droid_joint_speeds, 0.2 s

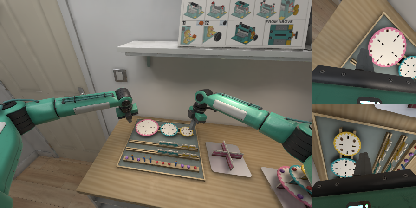R joints 83 26 -86 74 94 -87 -64, 683 -117 104, -11 14 -98, -93 -37 5, 0. L joints 90 46 -95 100 72 -79 86, 664 256 129, 29 7 -95, 49 -87 8, 0. Torso joints 663. Base. Camera 145 14 614, 82 13 -55, 15 -99 0

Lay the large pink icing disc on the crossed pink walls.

[-0.06, -0.35, 0.13, -0.35, -0.05, 0.25, 1.31, 1.00, -0.25, -0.16, -0.07, -0.09, -0.40, 0.16, 0.43, 1.00, 0.001, 0.000, 0.000, 0.00]
